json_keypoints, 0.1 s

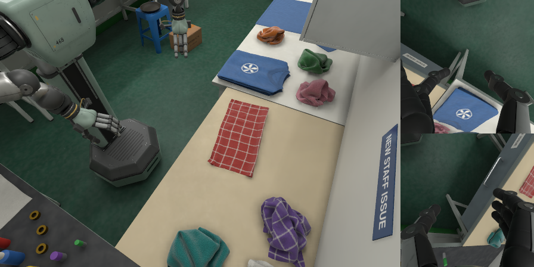R 447 -236 927, 36 21 -91, 72 56 42, 92, tips 0 -58 146, 23 52 147, 0 51 147, -23 53 147. L 434 352 960, 4 -7 -100, -50 86 -8, 60, tips 0 39 145, 23 -103 129, 0 -38 146, -23 -103 129. Base. Camera 1028 -470 1592, -32 50 -81, 87 48 -4
{"right": {"points": [404.2, -262.2, 1035.8, 407.3, -267.6, 903.6, 487.3, -205.2, 949.9], "thumb": [0.0, -57.9, 145.5], "index": [23.0, 51.8, 147.0], "middle": [0.0, 51.4, 147.0], "ring": [-23.0, 52.7, 147.2]}, "left": {"points": [430.0, 360.9, 1079.8, 414.5, 386.3, 956.9, 454.2, 317.6, 963.5], "thumb": [0.0, 39.4, 145.0], "index": [23.0, -102.7, 129.0], "middle": [0.0, -37.8, 146.3], "ring": [-23.0, -102.7, 129.1]}, "base": [0.0, 0.0, 0.000]}

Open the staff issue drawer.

{"right": {"points": [404.5, -257.6, 1021.4, 418.7, -255.5, 893.0, 487.2, -205.6, 936.9], "thumb": [0.0, -50.9, 144.5], "index": [23.0, 40.8, 146.0], "middle": [0.0, 40.4, 146.0], "ring": [-23.0, 42.7, 146.2]}, "left": {"points": [429.4, 360.8, 1080.2, 413.9, 386.5, 957.3, 453.9, 317.3, 963.9], "thumb": [0.0, 39.9, 145.0], "index": [23.0, -102.7, 128.9], "middle": [0.0, -38.2, 146.4], "ring": [-23.0, -102.1, 129.4]}}
